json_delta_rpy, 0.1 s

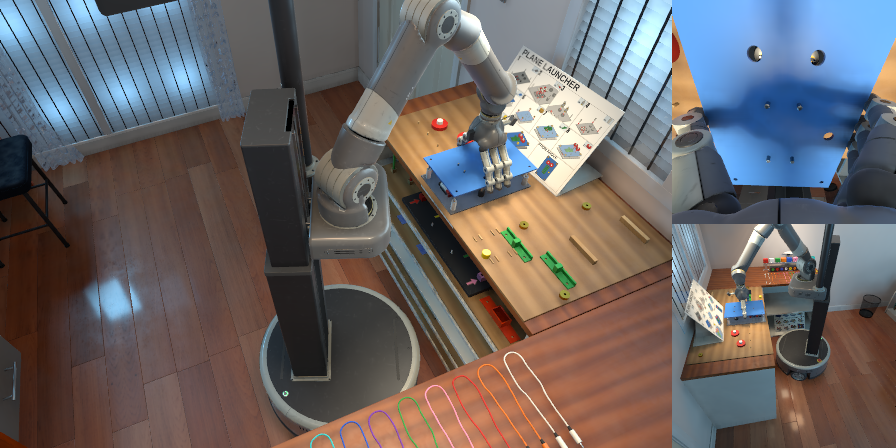R 468 305 884, 0 0 -100, 38 -92 0, 152, tips 0 -109 166, 30 104 170, 0 104 170, -30 104 170. Base. Camera 85 -848 1955, -5 65 -76, 100 1 -5

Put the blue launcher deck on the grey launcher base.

{"arm": {"position": {"x": -0.6, "y": -0.4, "z": -1.3}}}
